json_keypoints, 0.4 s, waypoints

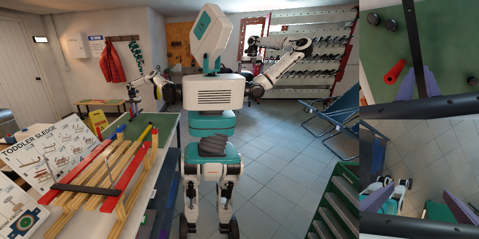R 320 -301 366, 0 0 -100, 0 -100 0, 128. L 474 622 63, 0 0 -100, -12 -99 0, 23. Base. Camera -891 127 602, 91 6 -40, 5 -100 -4
{"right": {"points": [319.8, -300.6, 486.1, 319.8, -226.6, 366.2, 319.8, -374.6, 366.1]}, "left": {"points": [473.3, 622.1, 183.2, 471.0, 600.4, 63.3, 476.2, 643.0, 63.2]}, "base": [0.0, 0.0, 0.000]}

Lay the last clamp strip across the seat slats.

{"right": {"points": [319.8, -300.5, 486.1, 319.8, -226.4, 366.2, 319.8, -374.4, 366.1]}, "left": {"points": [340.9, 579.1, 233.8, 343.4, 569.0, 113.8, 338.5, 588.4, 113.7]}}
